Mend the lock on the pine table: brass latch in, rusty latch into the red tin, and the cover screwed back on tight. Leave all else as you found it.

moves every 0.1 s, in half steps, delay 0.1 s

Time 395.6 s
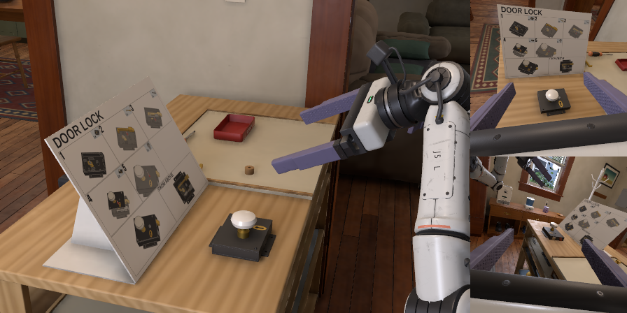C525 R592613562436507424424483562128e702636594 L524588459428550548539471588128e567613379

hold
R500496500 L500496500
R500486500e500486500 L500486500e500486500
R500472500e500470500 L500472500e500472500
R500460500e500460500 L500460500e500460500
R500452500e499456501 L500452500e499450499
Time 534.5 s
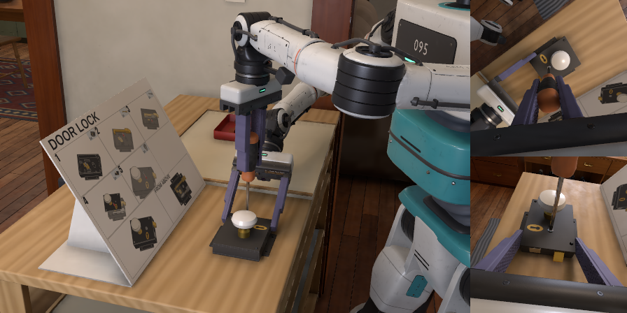C525 R509652496479558421404500526095e562603613 L508616492500600500420500440029e545553427

L499508499500616500500e499508501
L499508499500614500500e499508501
L497508500500614500500e500504500
L497508500500616500500e500506500
L499508501500616500500e499506504
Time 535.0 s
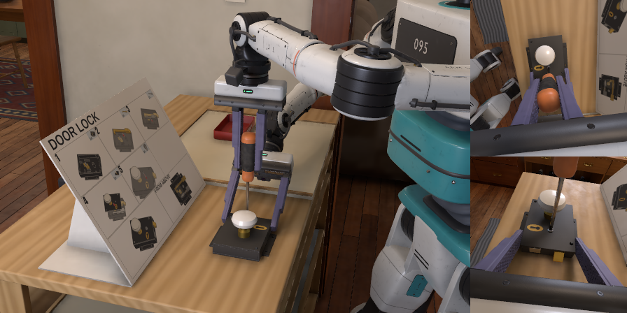C525 R509652496479558421404500526095e562603613 L508616492500600500410500544029e545554427

L499508501499614501500e501502499
L499508501500614500500e500506500
L499508501500616500500e500506500
L501508501500616500500e500506500
L501508501500616500500e500506500
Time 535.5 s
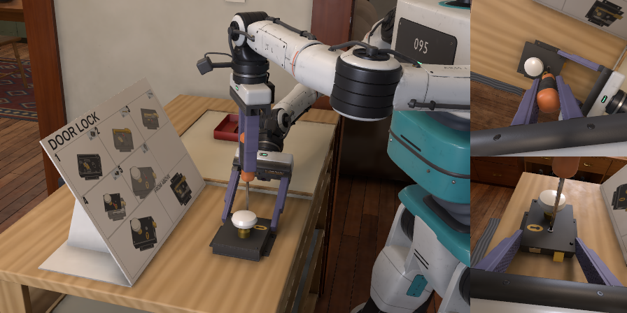C525 R509652496479558421404500526095e562603613 L508616493500600500498500600029e545554428

L500508500500616500500e501504496
L500508500500606500500e501504496
L500498500500566500500
L500490500500516500500
L500486500500456500500
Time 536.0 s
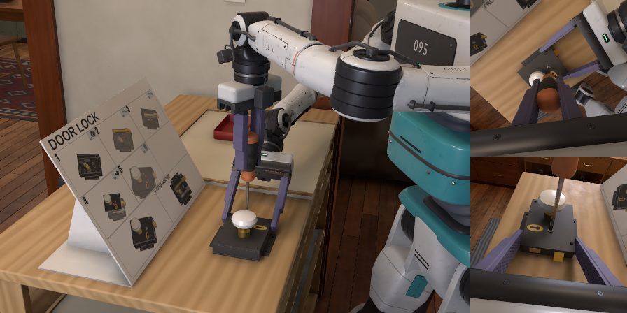C525 R509652496479558421404500526095e562603613 L508616493500600500572500569029e545554428

L499488499500408500500
L499494499500390500500e500494500
L499498499500388500500
L500500497500388500500
L500500497500386500500e501496496
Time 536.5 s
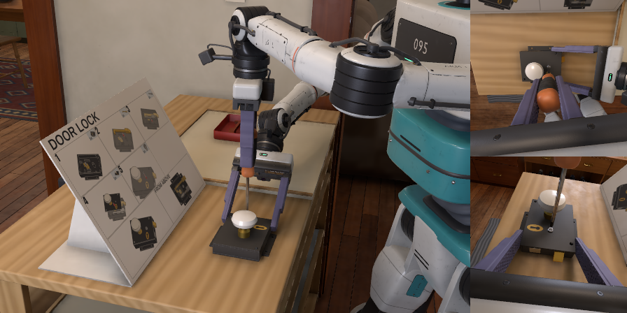C525 R509652496479558421404500526095e562603613 L508614493500600500491500600029e545553427

L501500499500386500500
L501498499500388500500e500494500
L501500499500388500500
L501500499500386500500e500494500
L501500499499386499500
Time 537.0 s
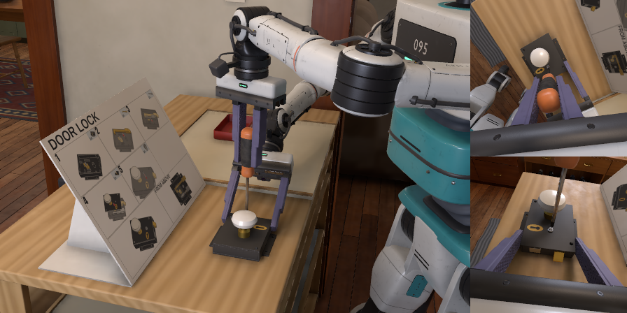C525 R509652496479558421404500526095e562603613 L508614492500600500408500538029e545552427

L503498500499386499500e501490501
L503500500500386500500
L503500500500386500500
L501500501500386500500e501496499
L501500501500386500500
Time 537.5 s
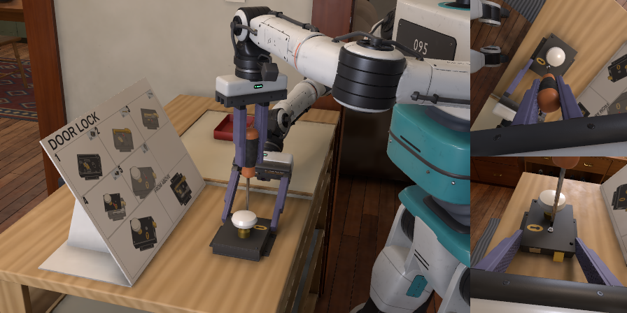C525 R509652496479558421403500526095e562603613 L509614492500600500424500435029e545551427

L501500501500386500500e501494499
L501500501500386500500
L500498503500388500500e501490501
L499498501501388501500
L499500501501386501500
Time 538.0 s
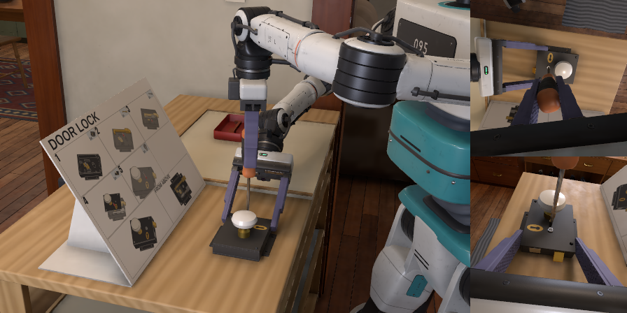C525 R509652496479557421403500526095e562603613 L509613493500600500522500403029e546549427

L500500500501394499500e500492503
L500500500501434499500
hold
L500500500
L500500500500500500500
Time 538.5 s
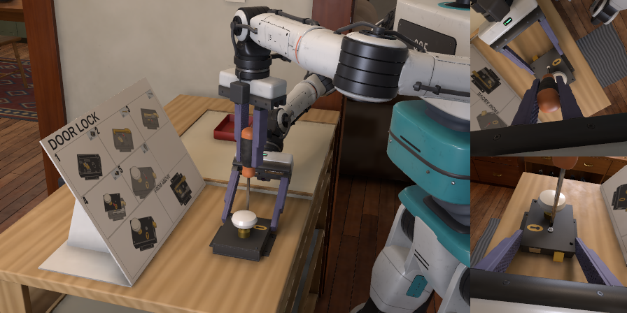C525 R509652496479558421403500526095e562603613 L509614493500600500575500434029e546548427

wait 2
L499502501499500501500
L499506501
L500508500500498500500
L500510500
L500512500
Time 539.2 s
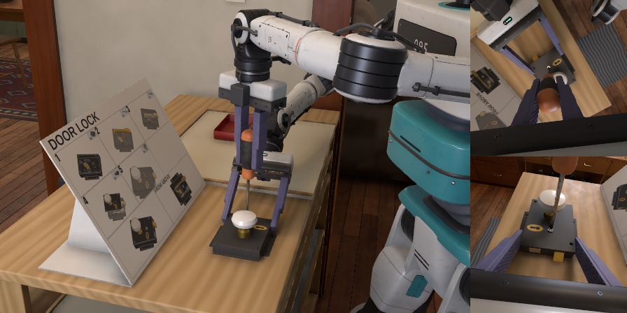C525 R509652496479557421403500526095e562603613 L509615493500600500576500435029e546548427

L500510500500508500500
L500508500500546500500
L501508499500586500500
L501508499500604500500e499508499
L500508497500608500500e500502497
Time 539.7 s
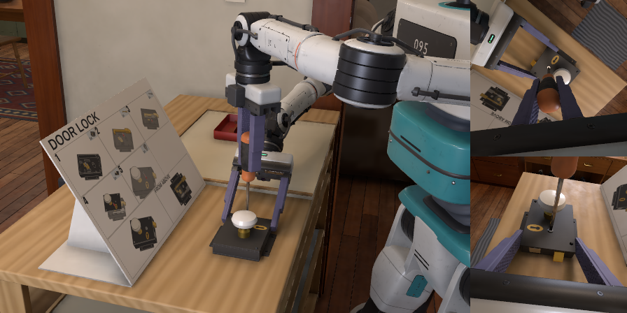C525 R509652496479558421403500526095e562603613 L509616493500600500531500405029e545550427

L500508497499608499500
L500508497499608499500
L500508497500608500500
L500508497500608500500e499508499
L499508499500610500500e499504501
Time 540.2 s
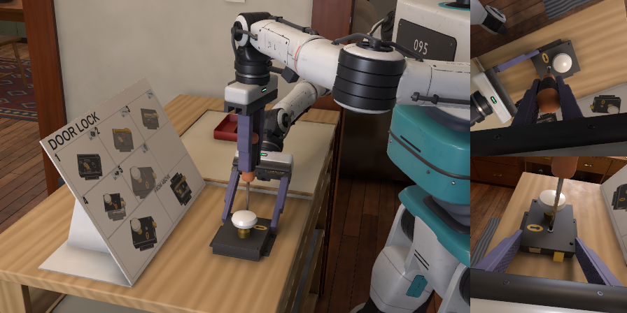C525 R509652496479558421404500526095e562603613 L509616492500600500435500424029e545551427

L499508499499610499500e500506500
L499508499500608500500e499504501
L499508499500608500500
L497508500500608500500
L497508500500608500500
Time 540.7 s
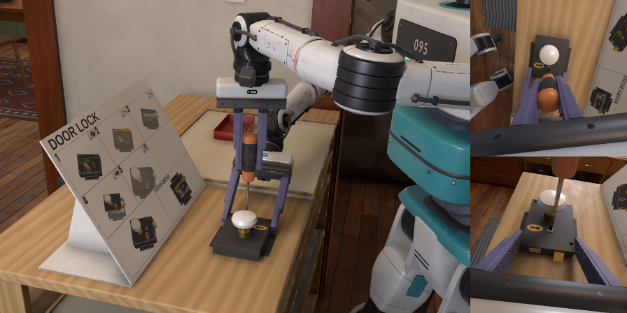C525 R509652496479558421404500526095e562603613 L508616492500600500402500518029e545553427

L497508500500608500500e500502500
L497508500500608500500
L499508501500608500500
L499506501499600501500
L500498500500562500500
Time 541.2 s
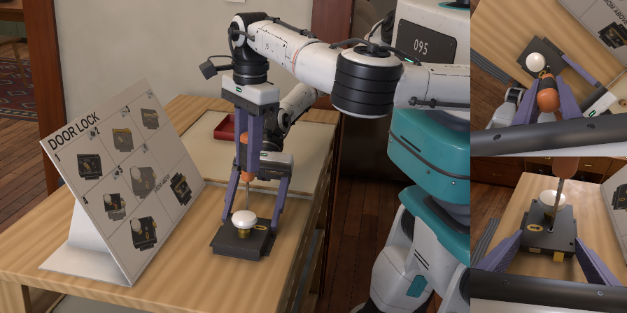C525 R509652496479558421404500526095e562603613 L508616493500600500462501592029e545554428

L499490499500514500500
L501486499501458501500e501486496
L501488499500414503500e500486500
L501494499500396500500e500494500
L500498500500392500500
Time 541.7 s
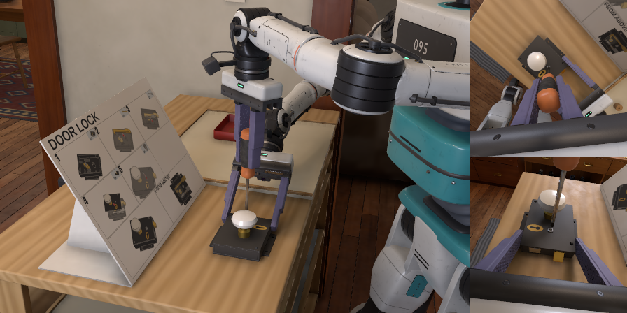C525 R509652496479558421404500526095e562603613 L508614492500600500425500566029e545552427

L501500499500392500500e501492499
L503498500500392500500
L501498499500392500500
L501500499500398500500
L501500499500438500500
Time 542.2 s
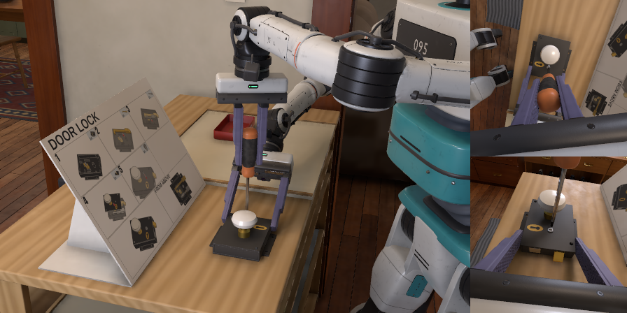C525 R509652496479558421403500526095e562603613 L508614492500600499405500470029e545551427

L500500500500480500500e501494499
hold
hold
L501502501501500499500
L501506501
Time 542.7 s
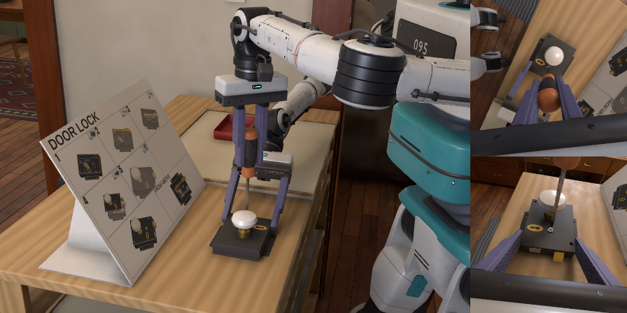C525 R509652496479558421403500526095e562603613 L508614492500600500408500462029e545550427

L500508500
L500510500
L500514500
L500516500
L500512500500510500500
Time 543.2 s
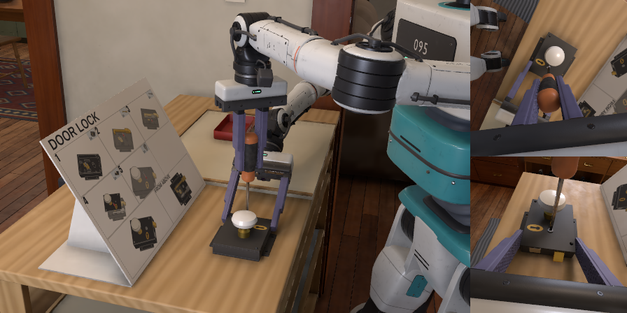C525 R509652496479558421404500526095e562603613 L508616492500600500408500462029e545552427

L500514500500520500500
L500514500500516500500
hold
hold
L499514499500516500500
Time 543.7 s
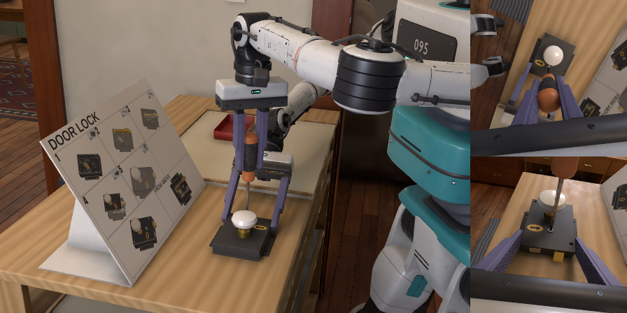C525 R509652496479558421404500526095e562603613 L508616492500600500404500471029e545552427

L499514499501530499500
L499512499501536499500
L500512500500536500500
L500512500500536500500e500500500
L500512500500536500500
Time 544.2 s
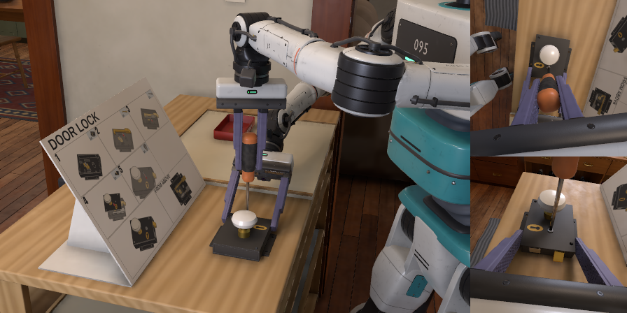C525 R509652496478558421404500526095e562603613 L508616492500600500400500502029e545552427

L499514499500536500500
L499512499500536500500
L499512499500536500500
L499512499500536500500
L500512500500536500500
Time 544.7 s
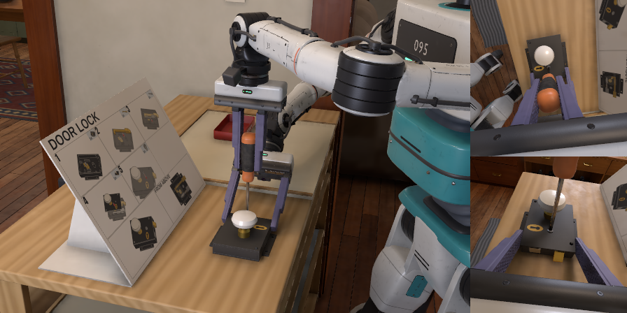C525 R509652496478558421404500527095e562603613 L508616492500600500406500535029e545553427

R500500500500500500500 L500512500500538500500
L499512501500538500500
L497512500500538500500
L499512499500538500500e501500496
L500512500500538500500
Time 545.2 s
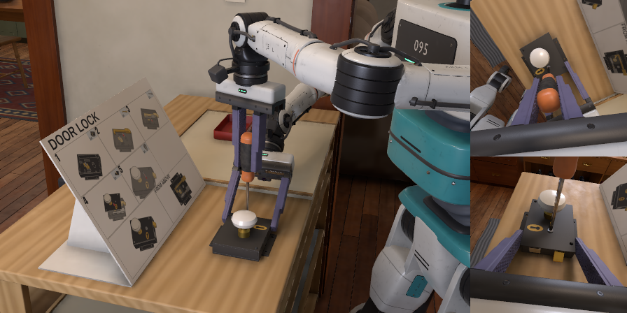C525 R509652496478558421404500527095e562603613 L508616492501600500423500563029e545553427

L500512500500538500500
L500512500500540500500
L500512500500540500500
L500512500500538500500
L500512500500530500500
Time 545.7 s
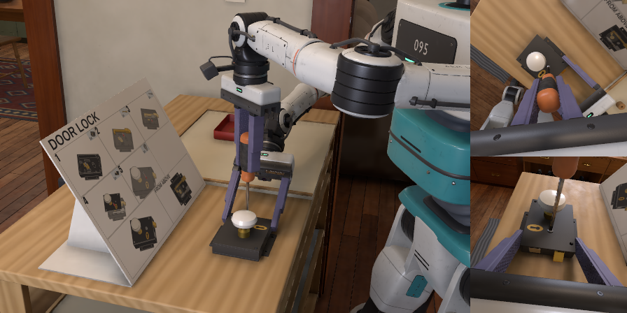C525 R509652496478558421404500527095e562603613 L508616492501600500447500585029e545553427

L500512500500522500500
L500512500500518500500
L500512500500516500500
L500512500499516501500
L500512500499518501500
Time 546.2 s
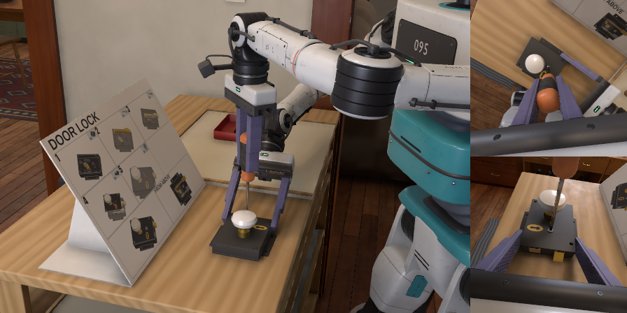C525 R509652496477558421404500528095e562603613 L508616493500600500459500591029e545554428

L500512500500528500500
L497512500500534500500
L497512500500526500500
L500512500
hold
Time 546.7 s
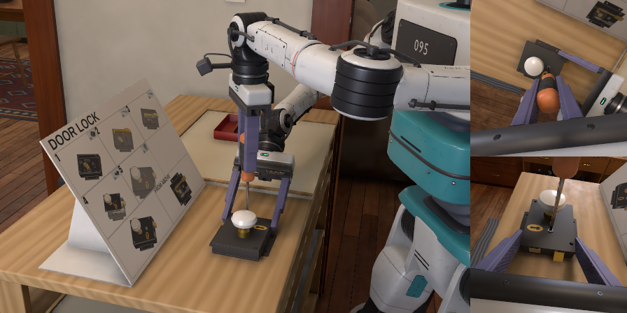C525 R509652496477558421404500528095e562603613 L508616493501600500474500597029e545554428

hold
L499508499500490500500e501496496
L499502499500474500500
L500500500500476500500
L500498500499486501500
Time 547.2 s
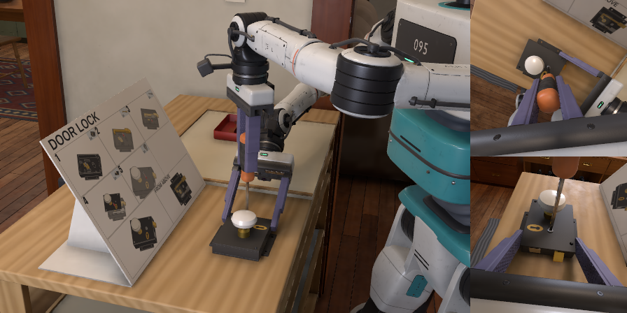C525 R509652496478558421404500527095e562603613 L508616493500600500462500592029e545553427

L500492500
L499486499500498500500
L500482500
R500500497500500500518 L500480500
hold
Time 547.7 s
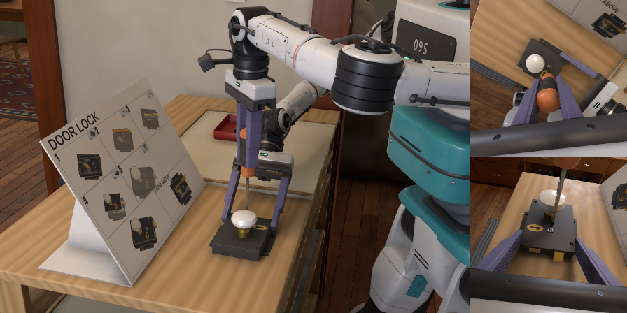C525 R509652496478558421404500527095e562603613 L508612493500600500459500591029e545551428

L500496500
hold
hold
hold
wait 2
R501498507 L500494500
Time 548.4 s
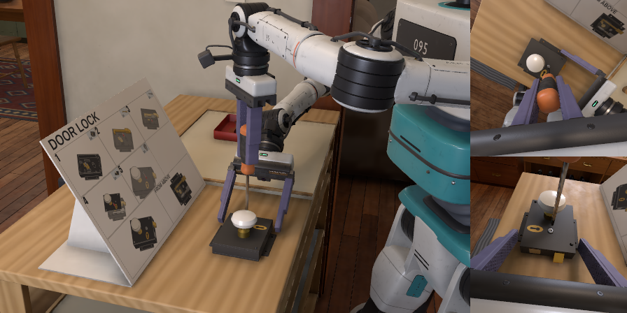C525 R509652496478558421404500527113e562603613 L508612493500600500459500591029e545551428

R504496513 L500484500
R506492523 L500468500
R507486533501498499500 L501458499501500501500
R504474541503494497500 L503452489510500501500
R500464545506490494500 L504452476521500501500
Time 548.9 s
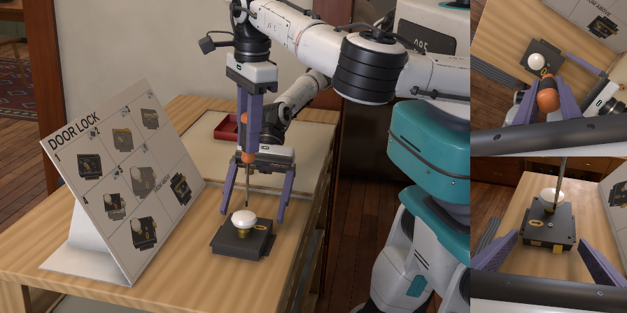C525 R510648504480559421403501525113e564597619 L508603492499600503459497591029e546548425

R493450544511484492500 L507466459540500503500e533514388
R487436535516478487460 L511484443555502504500e555550352
R486428520517476486460 L513504434569502504500
R489428506514474486460 L514522429578502504500
R492430489514476486500 L516540436581502504500
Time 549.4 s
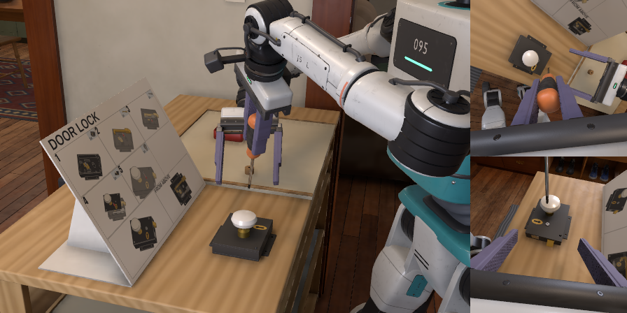C525 R508631512502569428401510506113e554588618 L511600476494583556462447576029e566566388

R493432470516476487500 L513550448582500506500
R493436453516478487460 L509552466571500506500e600596462
R496440439514480489474 L503550486554500506500e562572492
R499444434513482490500 L500538506533500504500
R500448429510484490500 L500524517514500503500
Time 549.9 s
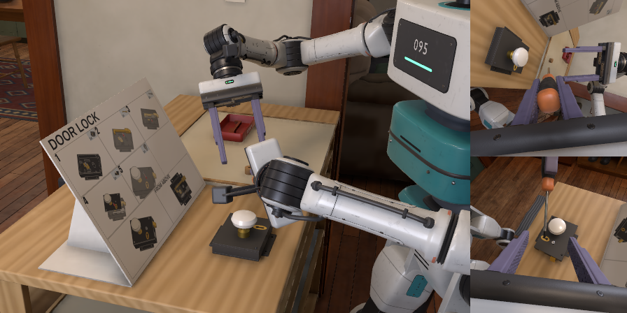C525 R506613498524577441403522488069e533584595 L513613469491538592466412533029e589590378

R503454432509486492500 L501512516503500500500
R502462439508488494500
R500472455507492496500
R501482470503494497500
R500492486
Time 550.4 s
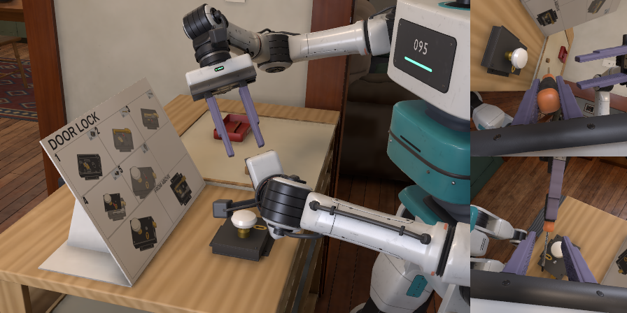C525 R507603484535579449406529479049e523577575 L513615471491537593466412532029e588592379

R500498497500500500500
R500500500
hold
hold
R501504499
R503508494 L500500500503500500500
